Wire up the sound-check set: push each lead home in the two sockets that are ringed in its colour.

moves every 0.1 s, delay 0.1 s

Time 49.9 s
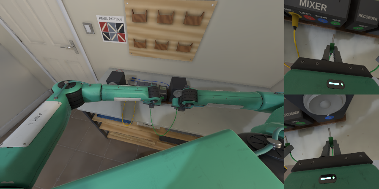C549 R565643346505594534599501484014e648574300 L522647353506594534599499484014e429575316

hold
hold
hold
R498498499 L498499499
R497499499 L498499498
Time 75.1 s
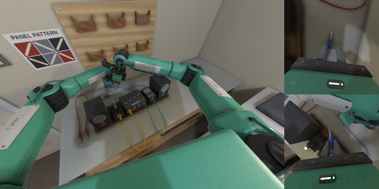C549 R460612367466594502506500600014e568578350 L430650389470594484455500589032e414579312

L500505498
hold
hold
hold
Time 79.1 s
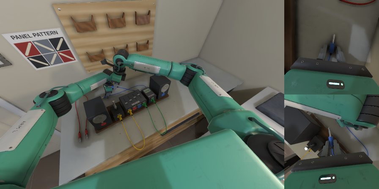C549 R459612367466594502506500600014e568578350 L427660386470594484455500589032e411583310

hold
hold
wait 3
R500494499 L500494499
R501489499 L500487499501500500500
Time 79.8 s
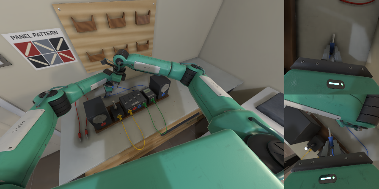C549 R459612367466594502506500600014e568577350 L427660386470594484456500590014e411583310

R503480497501501500500 L499474500503501499500
R507472495503503500500 L497462502504503498500
R512468494505504501500 L495452504507506497500
R516468493506505501500 L495446506509508497500
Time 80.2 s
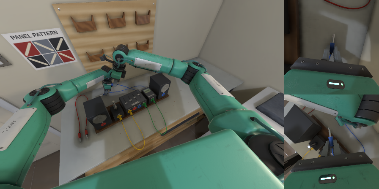C549 R461605366466594504508498600014e569574350 L427650387471595488457498590014e405578309

R518471492506506501500 L494444508511509497500
R518471492507507501500 L494443509512510496500
R518472491507507501500 L493444508512510497500
R519471491507507502500 L493443508512510498500
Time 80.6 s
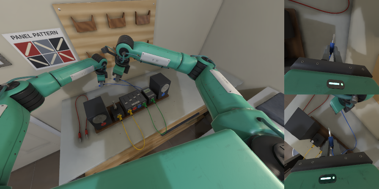C549 R469591363465592518518488598014e578565351 L424624391476597510471483594014e390563303

R519471491507506502500 L494443509513510498500
R519471492507506502500 L494444509513510498500
R520472492507507502500 L494442508513510499500
R521472492507507502500 L495442506512510499500
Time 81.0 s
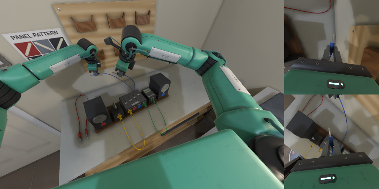C549 R477579360464588531528479594014e585559349 L421600395481593531484467593014e382554298

R524471492507507502500 L499442504513511500500
R527471493507507502500 L503443500513512500500
R533473495507508501500 L511445494512512500500
R539474497506509501500 L519449487510512500500e491484489
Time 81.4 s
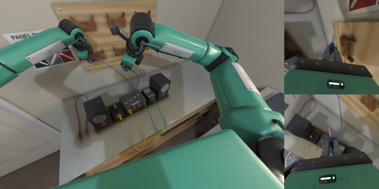C549 R487567357465583543538470588014e593553347 L421576396488586550499450587014e376546292

R544479500505509500500 L528459479508512500500e492484489
R546484502504509499500 L536467472507513500500
R545489504503508498500 L541479468504512499500
R544493506502508497500 L543487465501511499500
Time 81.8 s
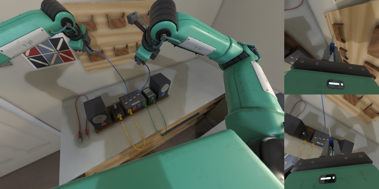C549 R506559358472580553549464579014e607550341 L434560387498579561514440579014e372541288

R543497507501507497500 L544494464500509499500
R541498508500507497500 L545498463500509499500
R541499508500507497500e529502481 L546499461499509499500
R540499507501507496500e529500480 L544499462499509499500
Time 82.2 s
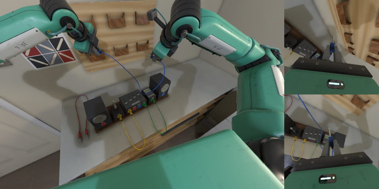C549 R522558360479580557555462574014e617551335 L450558374507579561523439576014e373540288

R541499507501507496500 L545500461499509499500
R540499507501506497500 L545500462500509499500
R539500508501506498500 L545500462500509500500e514493511
R539501507501507497500 L544502462500509500500e517492512
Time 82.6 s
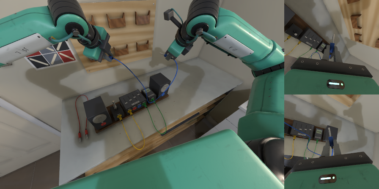C549 R539558364488580559560458568014e629552326 L469558358515579559532439573014e377538291

R539504506501507498500 L544506463499509500500e520494514
R537509505500507499500 L543510464499509501500e523496516
R533517504499507500500 L541517467499510504500
R528525502498507501500 L538525470499510506500
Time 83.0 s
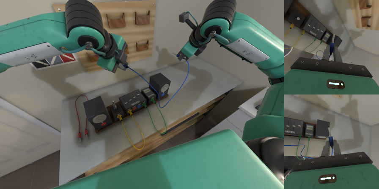C549 R555561367496580560565457562014e640554315 L487561342522580556542440568014e385535297

R522535499496506502500 L533535475498509508500
R516541496495506504500 L528542481496508510500
R509547494494505505500 L522548486496508512500
R503551492493505506500 L516552491495508513500e531510516
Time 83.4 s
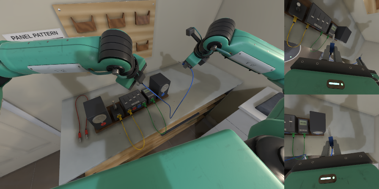C549 R565575368499583556572462558014e647559304 L502575332519584551557448563014e398536306

R498553491492504507500 L511554496495507513500
R494554490492504507500 L507555499495506514500
R492555490492503507500 L505556500494505514500
R492555489491503507500 L505555501494505514500
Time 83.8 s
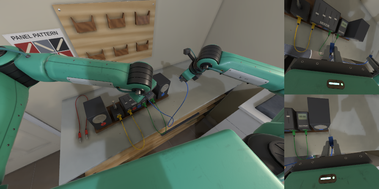C549 R565601364493589545580477556014e651563298 L508602330505591542574469559014e414544313

R492554490492503507500 L505554501494505513500
R492555490492504507500 L504555501494506512500e529521508
R492555492493503506500e497508505 L502555502494505511500
R492554494494502505500 L501554503495504509500
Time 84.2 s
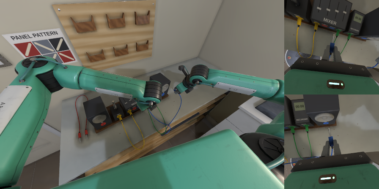C549 R562622361487592536584491554014e650566298 L510622331491593535582487556014e423551316

R493547497496502503500 L500548504497503507500
R494542498497501502500 L498542504498502505500
R496527500 L498527502499501502500
R498515500499500500500 L498515501
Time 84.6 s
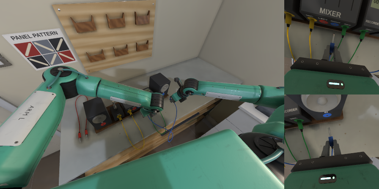C549 R559643360483594530585499552014e648571301 L510644333482594530585500553014e431561318

R499505500 L498505500
R499501499 L499501499
hold
hold
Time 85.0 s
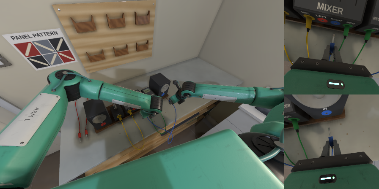C549 R559648361483594529585500552014e647573302 L510648334482594530585500552014e432564318

hold
R497498502 L498498501
R495498506501501500500 L495498504
R492498511 L493499507500501500500
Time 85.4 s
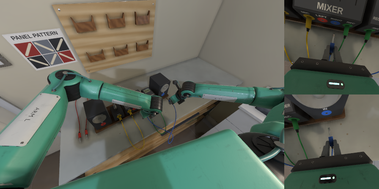C549 R558647362483594529585500552014e646573304 L509648335482594530585500552014e431564318

R490498514 L492499508
R490498514 L492499509
R491498512 L492498508
R493497509 L493498507
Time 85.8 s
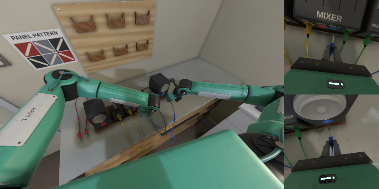C549 R555647367483594529586500551014e643576308 L506648338482594530586500552014e428563317

R495498506 L495499505500500500500
R496498505500501501500 L496499505
R497499504 L497499504
R497499503 L497499503
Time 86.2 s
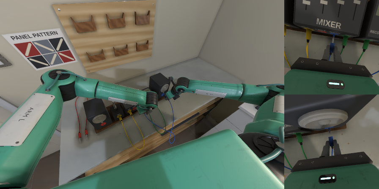C549 R553647371482594530586500551014e641576310 L504648341482594529586500551014e427563317

R497499502 L497499502
L498499501
L499499500500500500500
hold
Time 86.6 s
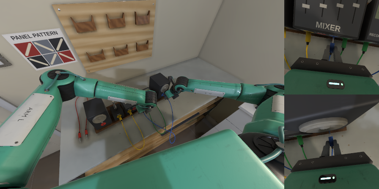C549 R552647372482594530586500551014e641577311 L504648342482594529586500551014e427563317

hold
hold
L498499501
L496499503
L495498506
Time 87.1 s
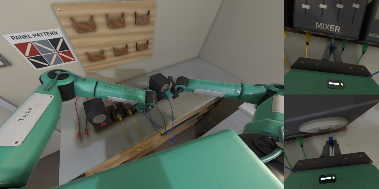C549 R552647372482594530586500551014e641577311 L503648343482594529586500551014e426563317

L494498508
L493499510
L493499510
L492499511
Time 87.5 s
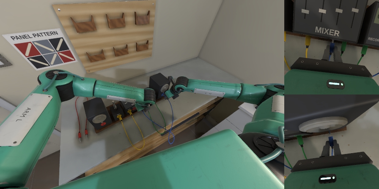C549 R552647372482594530586500550014e641577311 L502648345483594528586500552014e425563317

R499499500 L491499512
L492499511
L493499509
L494499508
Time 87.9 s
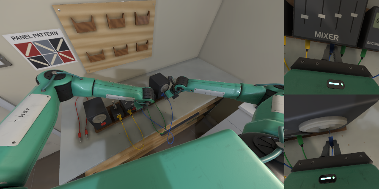C549 R552647372482594530586500551014e640577311 L501648348483595528586500551014e423564317

hold
hold
R498499502 L496499505
R496499505 L498499502
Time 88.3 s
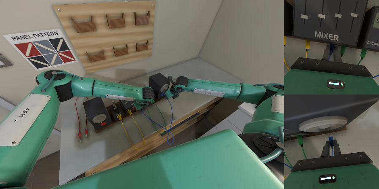C549 R552647373482594530586501551014e640577312 L500648348483595528586500551014e423564317

R495499507 L499499499
R494498508 L501499497
R494499508e492501509
R493499509e493500509
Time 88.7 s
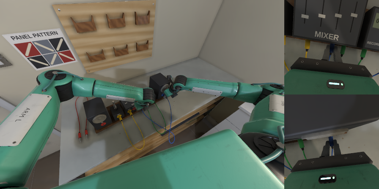C549 R551647375482594529586501551014e639578313 L501648347482594529586500552014e424564317

R493499509
R494499509 L501498497
R495499507
R494499508
